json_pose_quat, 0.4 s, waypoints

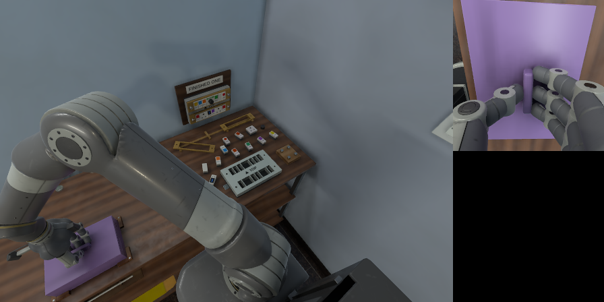R 450 431 93, 4 -1 -100, 100 -5 4, 8, tips 0 -18 176, 30 13 178, 0 14 178, -30 14 178. Base. Camera 5 114 843, 54 -36 -76, -55 -83 0
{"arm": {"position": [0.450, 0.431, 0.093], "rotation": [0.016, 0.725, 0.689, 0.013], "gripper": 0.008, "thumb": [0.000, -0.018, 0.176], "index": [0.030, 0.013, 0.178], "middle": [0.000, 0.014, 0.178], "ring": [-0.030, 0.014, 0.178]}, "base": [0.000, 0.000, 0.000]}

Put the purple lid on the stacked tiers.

{"arm": {"gripper": 0.003, "thumb": [0.000, -0.016, 0.175]}}
